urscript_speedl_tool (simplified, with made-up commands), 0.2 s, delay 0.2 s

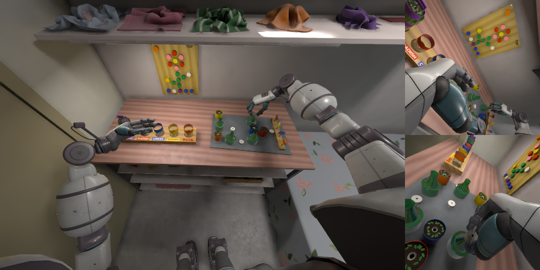R 356 639 670, 0 100 0, -98 0 21, 20, tips 22 39 152, 34 80 154, 8 79 154. L -231 449 389, 97 0 23, 20 -50 -85, 79, tips 22 -8 153, 33 -108 155, 9 -108 154. Base. Head -8 53. Camera 745, 0 80 61, 100 0 0

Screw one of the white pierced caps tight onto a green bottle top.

right: speedl(in_tool([0.000, 0.000, 0.000, 0.01, 0.00, 1.15]), a=5)
right: rq_move(242)
right: set_thumb([0.000, 0.000, 0.000])
right: set_index([0.000, 0.000, 0.000])
right: set_middle([0.000, 0.000, 0.000])
left: speedl(in_tool([0.000, 0.000, 0.000, 0.00, 0.00, 0.00]), a=5)
left: rq_move(85)
left: set_thumb([0.000, 0.000, 0.000])
left: set_index([0.000, 0.000, 0.000])
left: set_middle([0.000, 0.000, 0.000])
set_base([0.000, 0.000, 0.00])
set_head([0.00, 0.00])
